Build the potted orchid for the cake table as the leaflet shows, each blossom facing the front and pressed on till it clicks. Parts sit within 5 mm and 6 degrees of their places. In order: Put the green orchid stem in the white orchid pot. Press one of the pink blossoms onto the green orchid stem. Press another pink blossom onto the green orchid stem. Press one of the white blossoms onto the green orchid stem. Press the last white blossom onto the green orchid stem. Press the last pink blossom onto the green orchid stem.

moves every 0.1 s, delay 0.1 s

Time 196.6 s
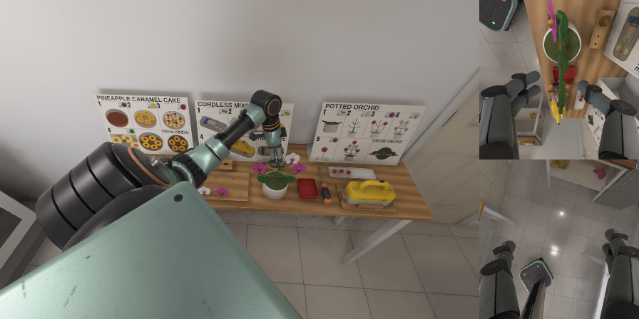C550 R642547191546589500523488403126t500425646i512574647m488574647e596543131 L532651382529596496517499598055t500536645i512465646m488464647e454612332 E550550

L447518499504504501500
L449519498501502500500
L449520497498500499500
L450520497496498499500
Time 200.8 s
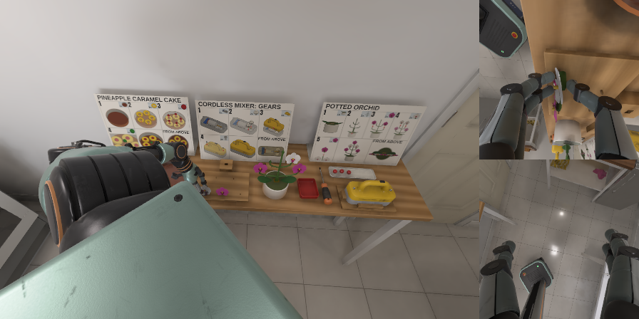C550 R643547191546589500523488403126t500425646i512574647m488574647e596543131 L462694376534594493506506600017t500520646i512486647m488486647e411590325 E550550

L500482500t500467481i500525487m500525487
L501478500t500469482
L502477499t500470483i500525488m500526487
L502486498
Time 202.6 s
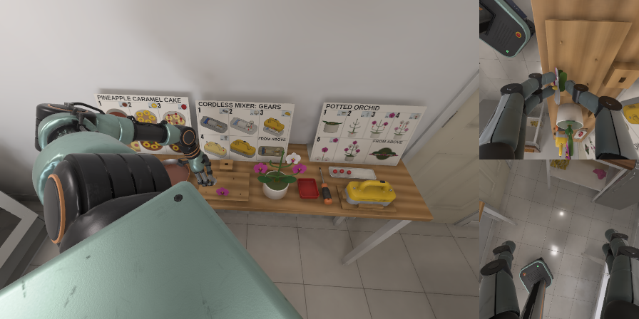C550 R643547191546589500523488403126t500425646i512574647m488574647e596543131 L474675378527596491512506599013t500516644i512487646m488486646e412575336 E550550

L541469504506502505500
L540469503507500503500
L539470503507498501500
L541470503506496499500
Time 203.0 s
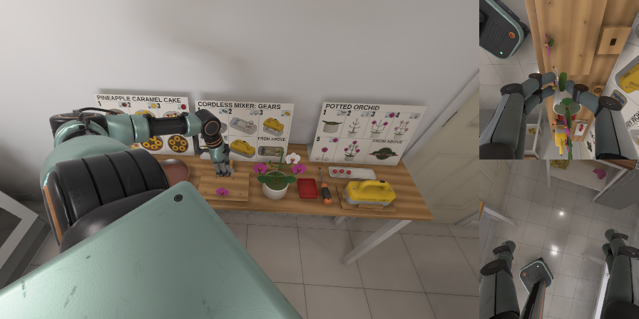C550 R643547191546589500523488403126t500425646i512574647m488574647e596543131 L490664380522598499513498599013t500516644i512487646m488486646e415580336 E550550

L542471503504495497500
L541473502501494496500
L543475502497493495500
L544478502493493495500
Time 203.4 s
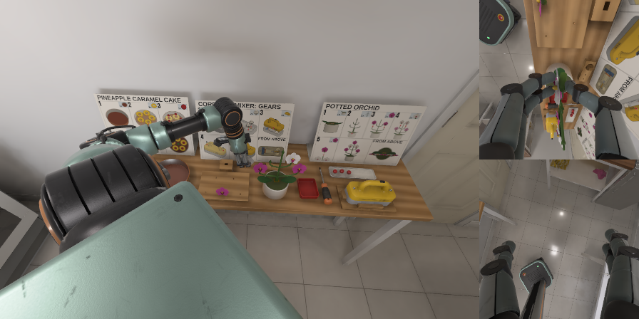C550 R643547191546589500523488403126t500425646i512574647m488574647e596543131 L511651382527596504503495600013t500516644i512487646m488486646e429598335 E550550

L545482501489494494500
L542486500488496494500
L526492499492498496500
hold
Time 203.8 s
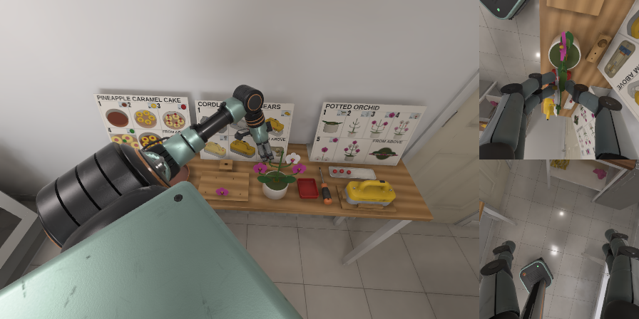C550 R643547191546589500523488403126t500425646i512574647m488574647e595543131 L527645382534594491496510599013t500516644i512487646m488486646e448607336 E550550

hold
hold
hold
hold
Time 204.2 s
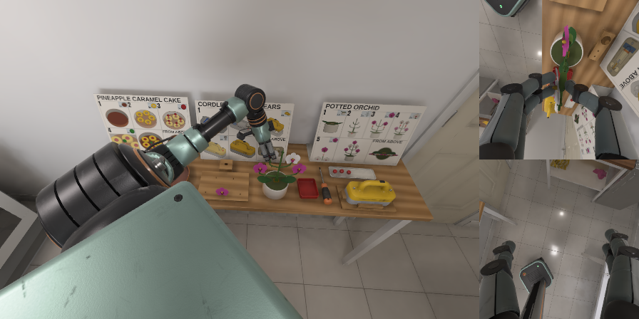C550 R643547191546589500523488403126t500425646i512574647m488574647e596543131 L528645382534594491496510599013t500516644i512487646m488486646e449607336 E550550

L501501501500500499500t500471484i500526487m500527486
L502503501
L500504500
L499505499
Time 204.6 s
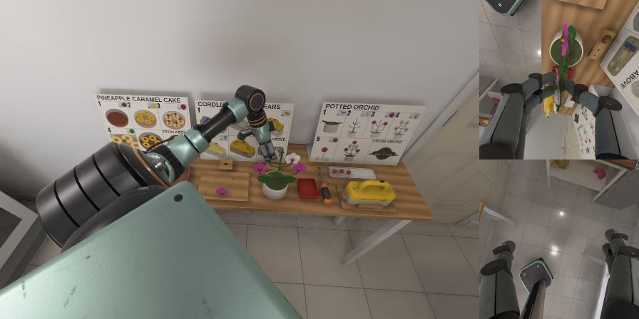C550 R643547191546589500523488403126t500425646i512574647m488574647e596543131 L528646382535593491496511599012t500516644i512487646m488487646e449608335 E550550

L498506499
L498506499
L499506500
L500507500
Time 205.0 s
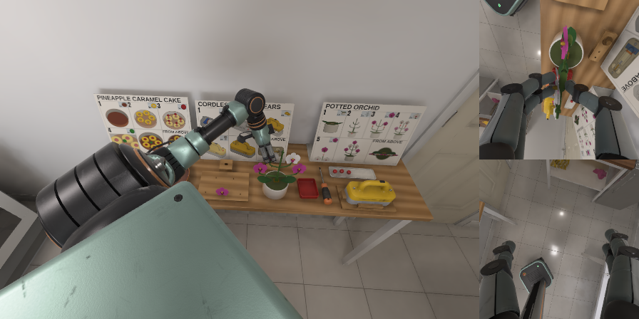C550 R643547191546589500523488403126t500425646i512574647m488574647e596543131 L528649382535593491496511599012t500516644i512487646m488487646e450609335 E550550

L500507499
L499506499
L498504499
hold
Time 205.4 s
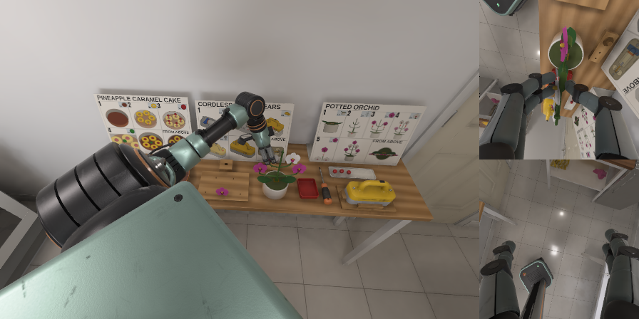C550 R643547191546589500523488403126t500425646i512574647m488574647e596543131 L528651382535593492497510599012t500516644i512487646m488487646e450610334 E550550

L499501500
L499499500
L499497500
L499495500
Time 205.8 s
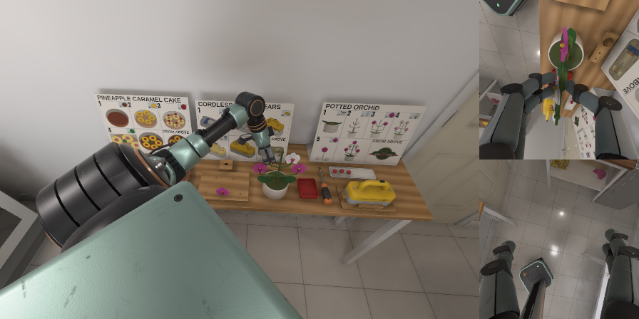C550 R643547191546589500523488403126t500425646i512574647m488574647e596543131 L528650382535593491496510599012t500516644i512487646m488487646e450609334 E550550

hold
hold
hold
hold
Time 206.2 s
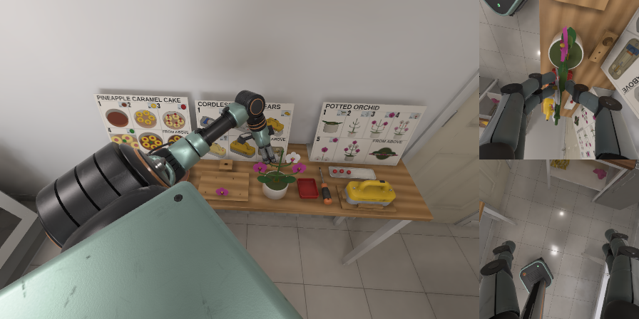C550 R643547191546589500523488403126t500425646i512574647m488574647e596543131 L528650382535593491496510599012t500516644i512487646m488487646e450609334 E550550

hold
L499501500t500485493i500514494m500514494
L499503500t500499500i500501500m500501500
Lt500501500i500499500m500499500
Lt500502500i500497500m500497500
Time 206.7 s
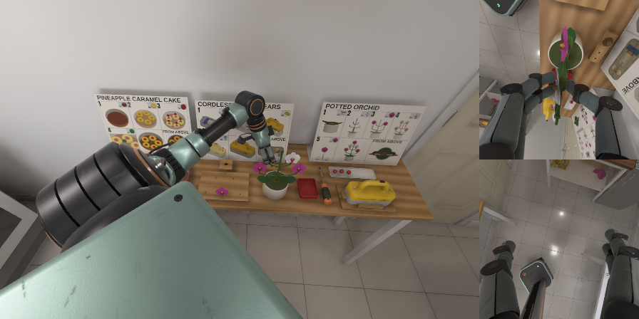C550 R643547191546589500523488403126t500425646i512574647m488574647e596543131 L528651382535593491496510599015t500518644i512486646m488486647e450609334 E550550

Lt500503500i500496500m500497500
Lt500508500i500489500m500490500
Lt500518501i500482500m500482500
Li500483500m500482500
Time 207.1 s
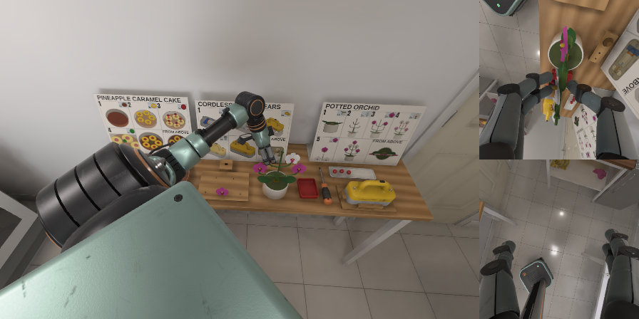C550 R643547191546589500523488403126t500425646i512574647m488574647e596543131 L528651382535593491496510599028t500524644i512479647m488479647e450609334 E550550

Lt500510501m500488500
hold
L497499499t500501500
L492497498501499500500
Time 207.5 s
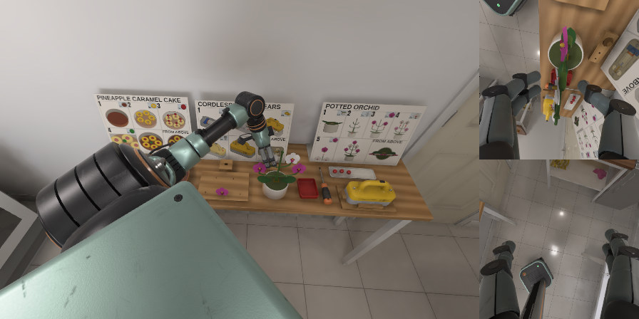C550 R643547191546589500523488403126t500425646i512574647m488574647e596543131 L528651382535593491496510599055t500536646i512465647m488465647e450609334 E550550

L485497497503500501500i500499500
L474505495507502502500
L465515493509504502500
L458523493509507502500
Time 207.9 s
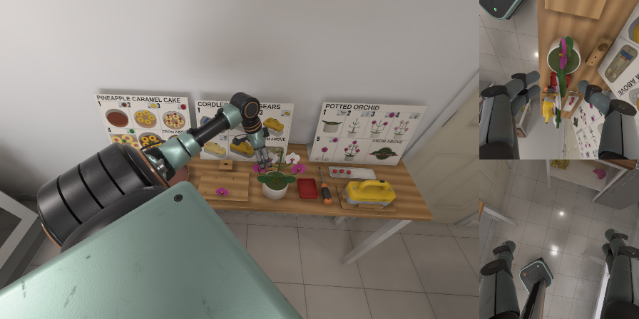C550 R643547191546589500523488403126t500425646i512574647m488574647e595543131 L520652381533595498498503600056t500537645i512464646m488464647e435605333 E550550

L455527494507509501500
L454530494504509499500
L455530494501507497500
L454531493498503496500
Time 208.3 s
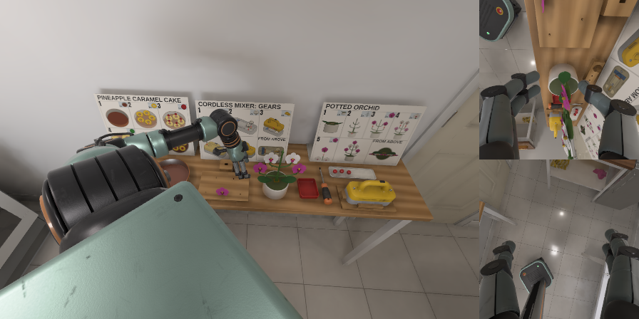C550 R643547191546589500523488403126t500425646i512574647m488574647e596543131 L501665378532595502510494599056t500537645i512464646m488464647e417589332 E550550

L454531493496499495500
L455531492496495493500
L458529493497494493500
L473518496498496496500
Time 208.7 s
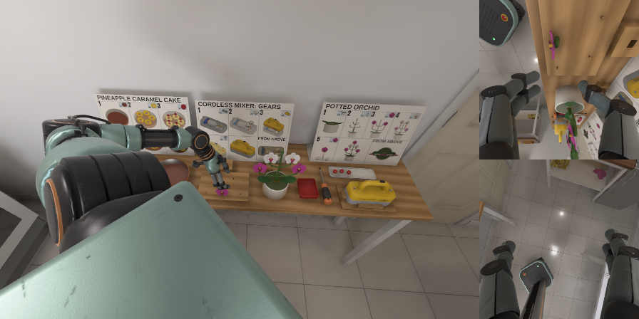C550 R643547191546589500523488403126t500425646i512574647m488574647e596543131 L482679375540592499507498600056t500537645i512464646m488464647e410579331 E550550

L491505498
hold
hold
L500499499
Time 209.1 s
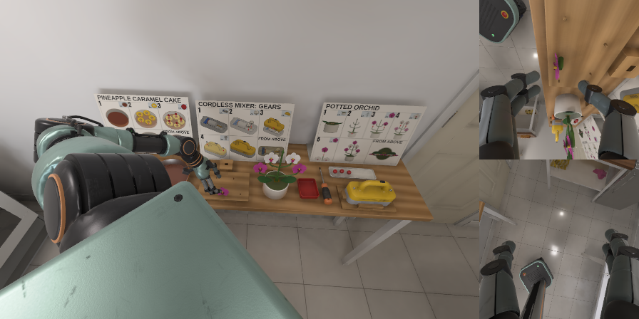C550 R643547191546589500523488403126t500425646i512574647m488574647e596543131 L478682375542591498505500600056t500537645i512464646m488464647e409579331 E550550

hold
L500503499t500495500i500505500m500505500
L501509499
L502514499t500495500i500505500m500505500
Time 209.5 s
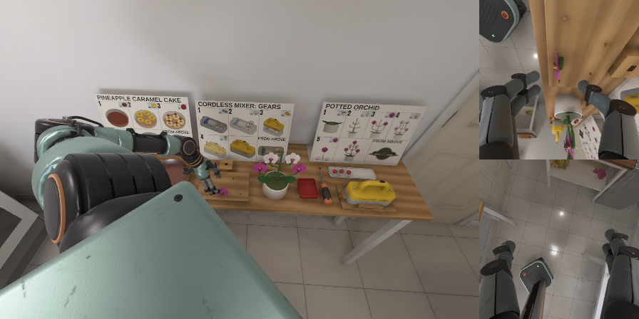C550 R643547191546589500523488403126t500425646i512574647m488574647e596543131 L478683375542591498505500600052t500535645i512466647m488466647e410583329 E550550

L503517499501501499500t500495500i500505500m500505500
L504518499t500495500i500505500m500506500
L504517499t500495500i500505500m500506500
L503515499t500495500i500505500m500506500
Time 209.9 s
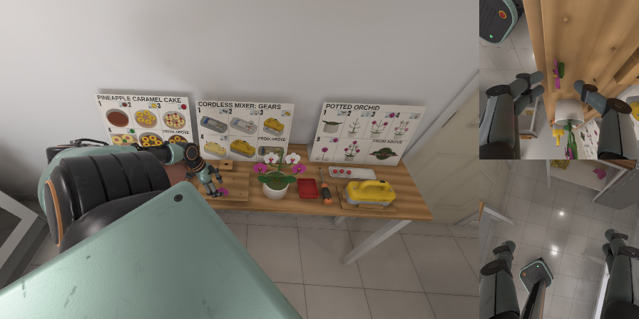C550 R643547191546589500523488403126t500425646i512574647m488574647e596543131 L480690374543590498506499600040t500529646i512472647m488472647e413595323 E550550

L502512499t500495500i500505500m500506500
L501508499t500495500i500505500m500506500
L501504499t500495500i500505500m500506500
L500502500t500495500i500505500m500506500
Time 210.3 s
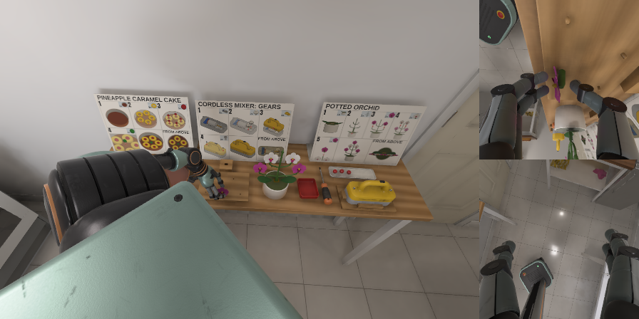C550 R643547191546589500523488403126t500425646i512574647m488574647e596543131 L481695374543590498506499600028t500523645i512478647m488479647e416600321 E550550

Lt500495500i500505500m500506500
Lt500495500i500505500m500506500
Lt500495500i500505500m500506500
Lt500500499i500502500m500501499
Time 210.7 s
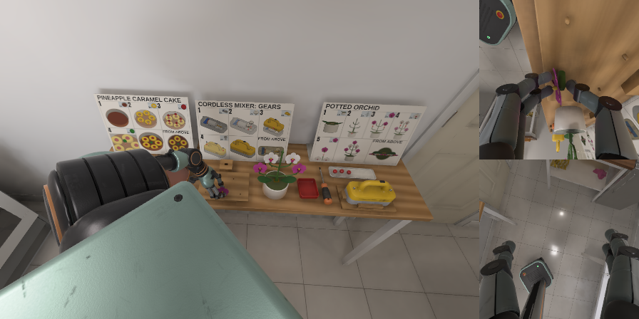C550 R643547191546589500523488403126t500425646i512574647m488574647e596543131 L481696374543590499506499600018t500518646i512482647m488485647e416601321 E550550

Lt500488495i500509497m500511496
L499496500t500475488i500518492m500520491
L500491500t500467480i500526487m500527486
L499484500t500468481
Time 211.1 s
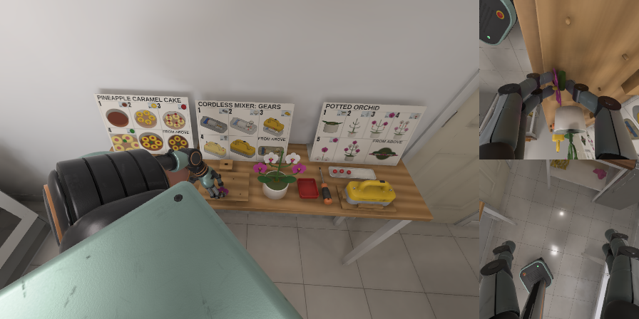C550 R643547191546589500523488403126t500425646i512574647m488574647e596543131 L481695374543590499505499600014t500516645i512484646m488486647e415599321 E550550

L499478500500499500500m500528486
L500473499t500470483
L501470500
L502475499
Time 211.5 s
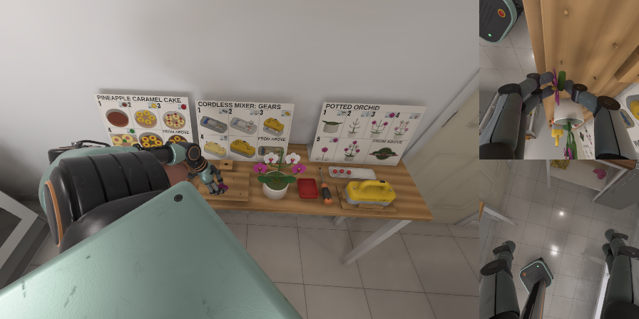C550 R643547191546589500523488403126t500425646i512574647m488574647e596543131 L481685375543590499504499600013t500515644i512484646m488486647e410585328 E550550

L501488499
hold
hold
hold
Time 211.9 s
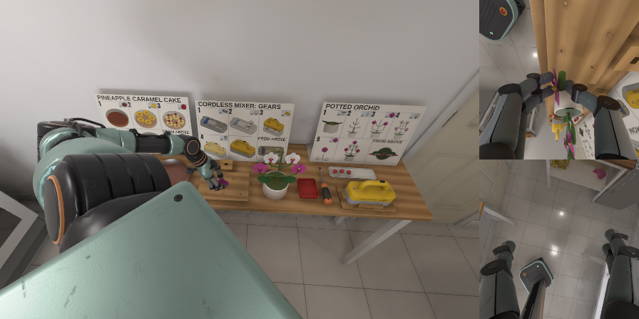C550 R643547191546589500523488403126t500425646i512574647m488574647e596543131 L482680374543590499505499600013t500515644i512484646m488486647e410581330 E550550

L514482500500503505500
L529466502502506509500
L535458503504506510500
L534459502505504509500
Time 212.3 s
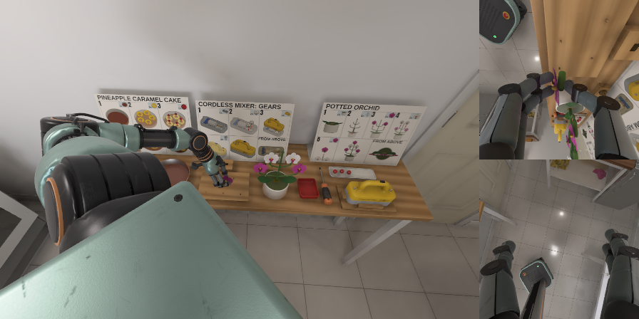C550 R643547191546589500523488403126t500425646i512574647m488574647e597543131 L488673375537593498509498600013t500515644i512484646m488486647e412580333 E550550

L533458502506502507500
L531460501505499504500
L532459501505497502500
L533460501503496500500
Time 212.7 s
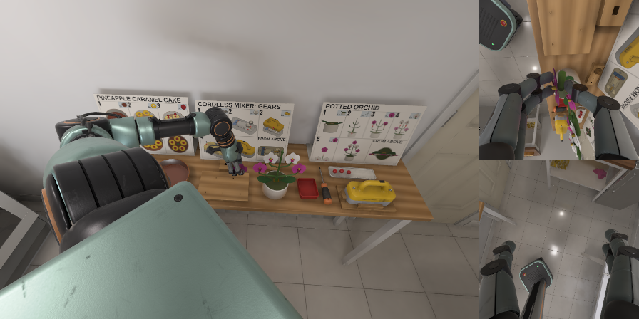C550 R643547191546589500523488403126t500425646i512574647m488574647e596543131 L504654376526596505512491599013t500515644i512484646m488486647e420587336 E550550

L534462501500495497500
L535465502498495495500
L538469505494496494500
L540475507491497492500
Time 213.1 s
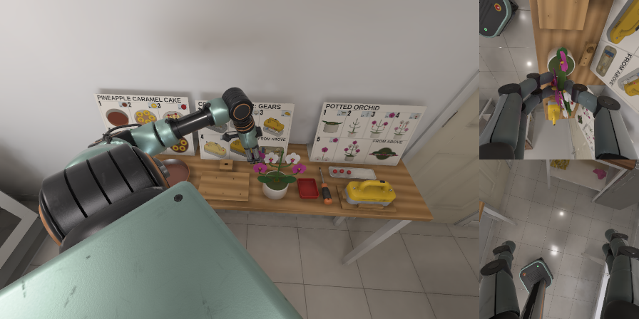C550 R643547191546589500523488403126t500425646i512574647m488574647e596543131 L519638378530595507504492600013t500515644i512484646m488486647e436600337 E550550

L543481510490499490500
L541487511490501491500
L526492507494501494500
L508497502
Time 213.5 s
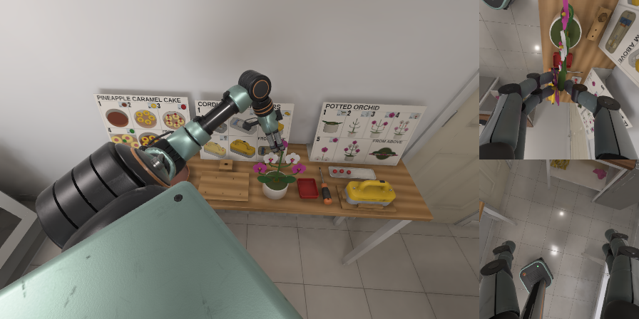C550 R643547191546589500523488403126t500425646i512574647m488574647e596543131 L537630382542590493503507600013t500515644i512484646m488486647e455606339 E550550

hold
hold
hold
hold
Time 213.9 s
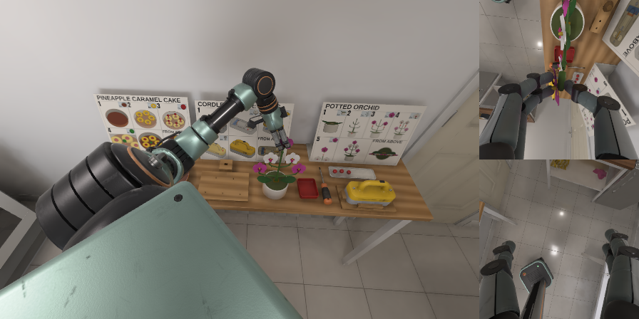C550 R642547191546589500523488403126t500425646i512574647m488574647e596543131 L538630382543590493503506600013t500515644i512484646m488486647e455606339 E550550

L499501501500501500500
L499503501i500526487m500529485
L498504500
L498505499
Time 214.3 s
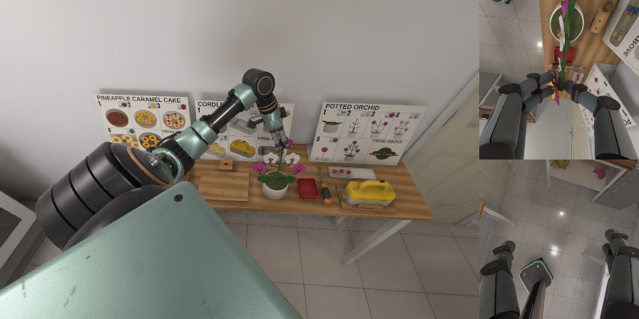C550 R643547191546589500523488403126t500425646i512574647m488574647e596543131 L538631382543590492504506600013t500515644i512484646m488486647e455606339 E550550

L498506499
L498507499
L499507500
L499507500
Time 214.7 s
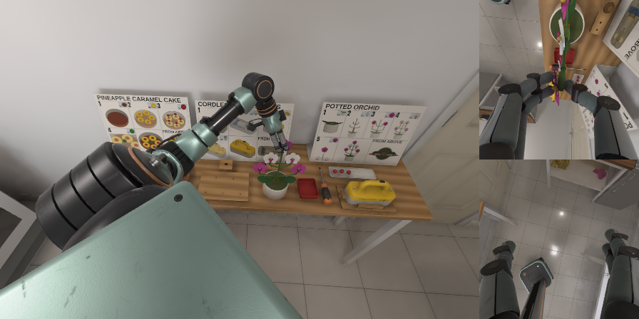C550 R643547191546589500523488403126t500425646i512574647m488574647e596543131 L538634382543590492504506600013t500515644i512484646m488486647e455607338 E550550

L499506500
L499505499
L499503499
hold
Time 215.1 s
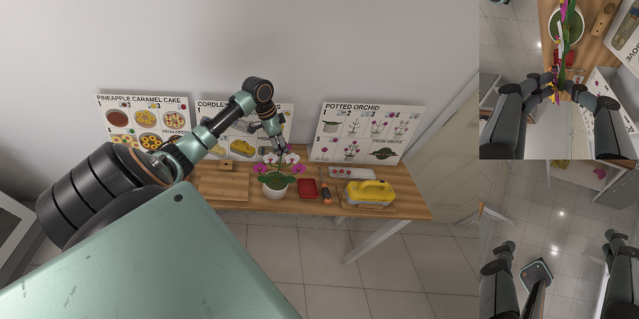C550 R643547191546589500523488403126t500425646i512574647m488574647e596543131 L538637382543590493504506600013t500515644i512484646m488486647e455608337 E550550

L499500500t500471484
L499498500
L499496500
L499495500
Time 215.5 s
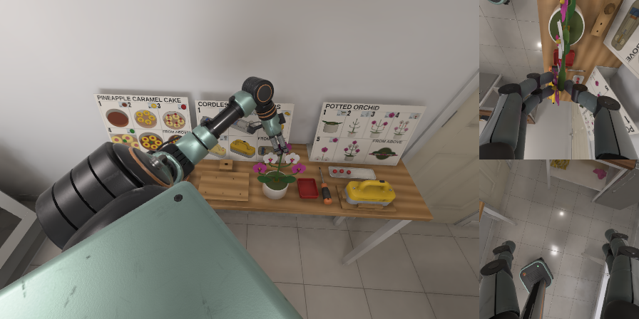C550 R643547191546589500523488403126t500425646i512574647m488574647e596543131 L538636382543590493504506600013t500515644i512484646m488486647e455608337 E550550

hold
hold
hold
hold
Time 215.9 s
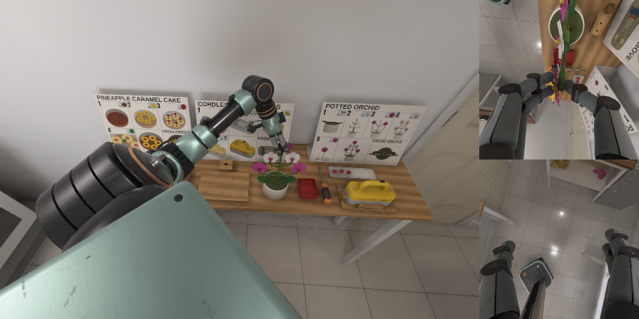C550 R643547191546589500523488403126t500425646i512574647m488574647e596543131 L538635382543590493504506600013t500515644i512484646m488486647e455608337 E550550

L499501500
L500503500t500476488i500522490m500525488
Lt500481492i500518492m500520490
L499500499t500487496i500513495m500516493
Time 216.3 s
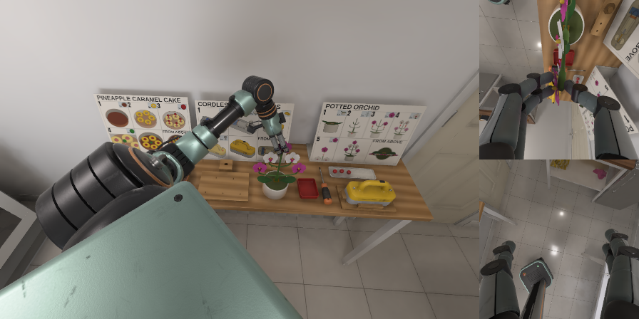C550 R643547191546589500523488403126t500425646i512574647m488574647e596543131 L538636382543590492504506600013t500515644i512484646m488486647e455608337 E550550

Lt500491497i500510496m500513495
Lt500492498i500508497m500511496
Lt500494498i500506498m500508497
Lt500498499i500502499m500503499
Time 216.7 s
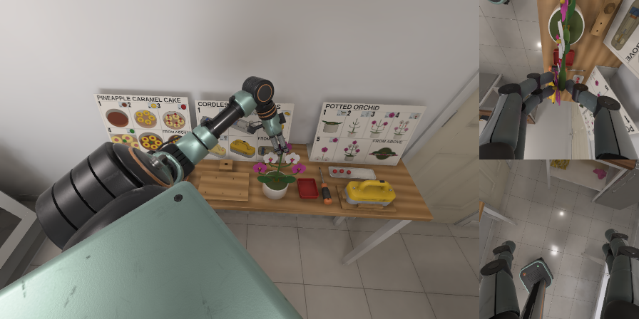C550 R643547191546589500523488403126t500425646i512574647m488574647e596543131 L538636382543590493504506600017t500518645i512483646m488485647e455608337 E550550

Lt500500499i500499500m500499500
Lt500501500i500498500m500498500
Lt500503500i500497500m500497500
Lt500504500i500496500m500496500
Lt500512500i500488500m500486499
Lt500517500i500483500m500481499
hold
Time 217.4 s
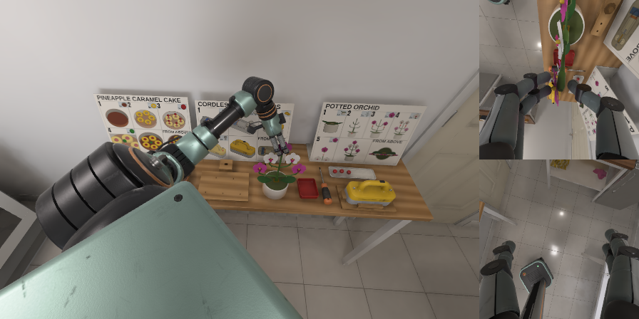C550 R643547191546589500523488403126t500425646i512574647m488574647e596543131 L538637382543590492504506600033t500526645i512476647m488476647e455608337 E550550

Lm500491500
hold
hold
hold
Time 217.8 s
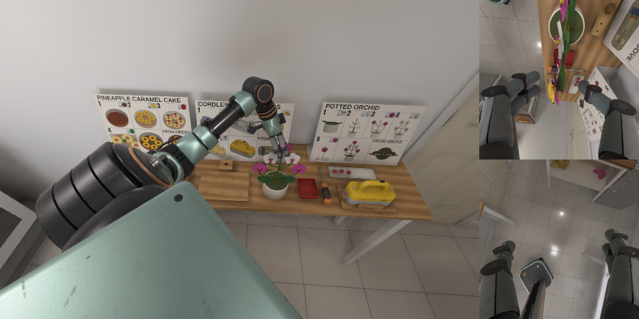C550 R643547191546589500523488403126t500425646i512574647m488574647e596543131 L538637382543590492504506600056t500537645i512464646m488464647e455608337 E550550

L498498500
L498496500
L497492500
L496488500
L496484500
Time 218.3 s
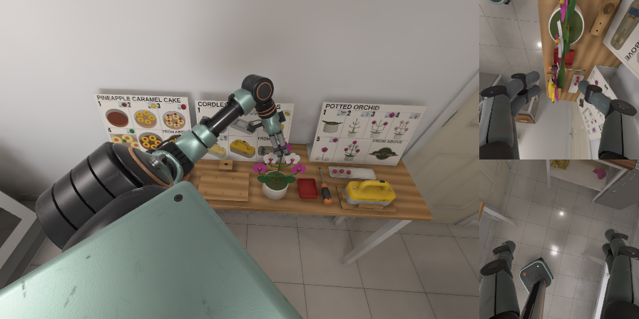C550 R643547191546589500523488403126t500425646i512574647m488574647e596543131 L537634383543590493504506600056t500537645i512464646m488464647e454607338 E550550

L495482500
L495484500
L496488500
L498493499
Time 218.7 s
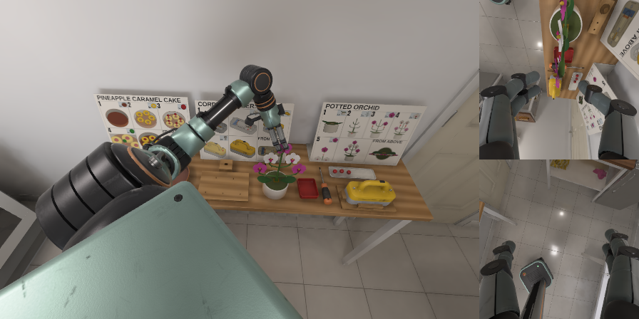C550 R643547191546589500523488403126t500425646i512574647m488574647e596543131 L536628383543590493504506600056t500537645i512464646m488464647e453604340 E550550

hold
hold
L498497489t500504500i500496500m500496500
L497495478t500513500i500487500m500487500
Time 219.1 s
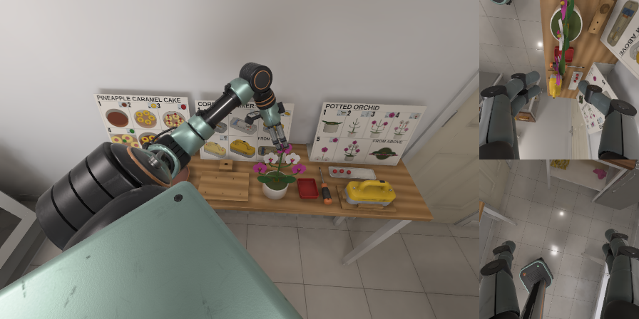C550 R643547191546589500523488403126t500425646i512574647m488574647e596543131 L536626381543590492504506600057t500538645i512464646m488464647e452604340 E550550

L495494470t500520500i500480500m500479500
L495493465t500524500i500475500m500474500
L496492462t500527500i500473500m500473500
L496491460t500518500
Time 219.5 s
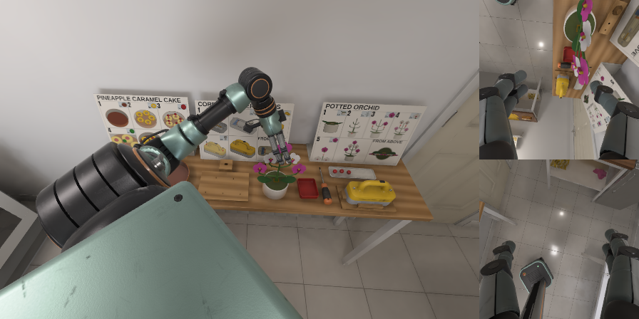C550 R643547191546589500523488403126t500425646i512574647m488574647e596543131 L534624367543590493504506600111t500564646i512436647m488436647e445604338 E550550

L496492460t500510499m500490499
L496492459t500504499
L495491459t500502500
L495492462t500501500
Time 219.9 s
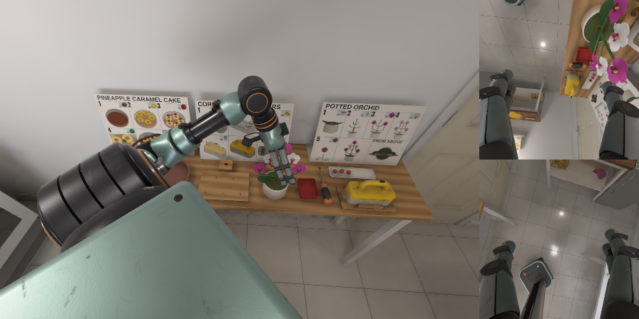C550 R643547191546589500523488403126t500425646i512574647m488574647e596543131 L533620349543590493504506600126t500575645i512426647m488426647e440604335 E550550

L496495477
L498498492
hold
hold
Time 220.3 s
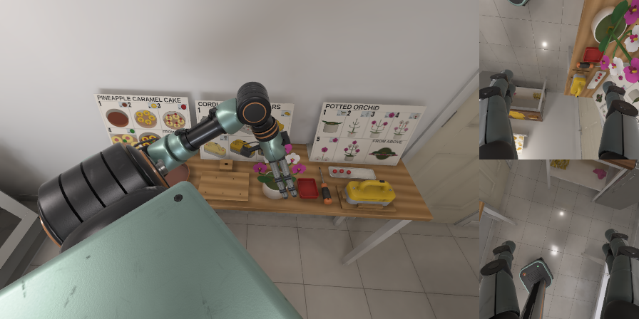C550 R643547191546589500523488403126t500425646i512574647m488574647e596543131 L532619343543590493504506600126t500575646i512426647m488426647e439606334 E550550

hold
hold
hold
hold
hold
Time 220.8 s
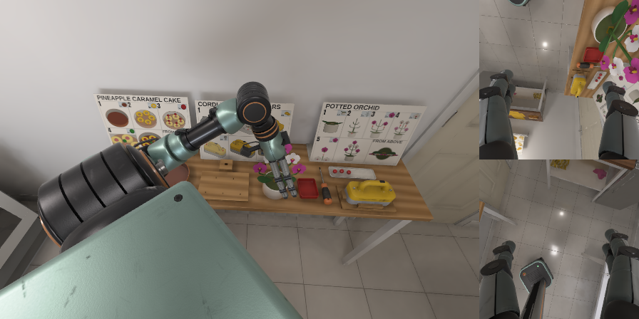C550 R643547191546589500523488403126t500425646i512574647m488574647e596543131 L532619343543590493504506600126t500575646i512426647m488426647e439606334 E550550

hold
hold
hold
hold
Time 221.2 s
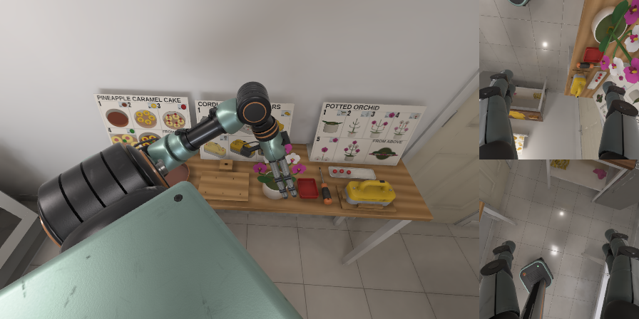C550 R643547191546589500523488403126t500425646i512574647m488574647e596543131 L532619343543590492504506600126t500575646i512426647m488426647e439606334 E550550

hold
hold
hold
hold
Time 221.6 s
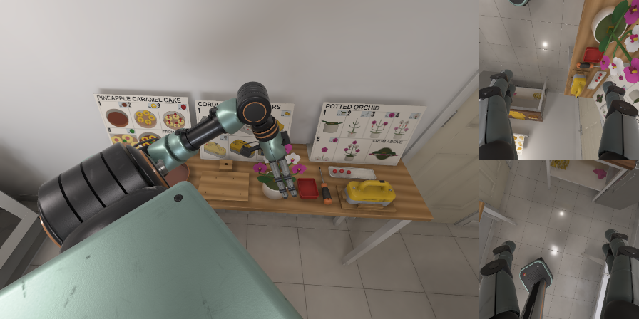C550 R643547191546589500523488403126t500425646i512574647m488574647e596543131 L532619343543590492504506600126t500575646i512426647m488426647e439606334 E550550

done
